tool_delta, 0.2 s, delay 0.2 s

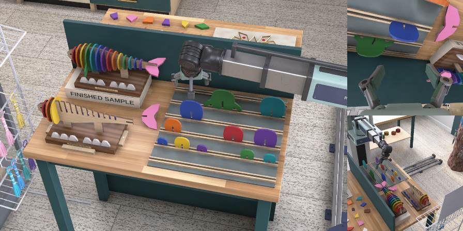R 16 1232 1408, 0 89 45, -100 0 0, 95. Base. Camera 1384, -3 70 71, 100 4 0

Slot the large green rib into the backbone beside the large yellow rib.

R495397516512500524500 B500500500
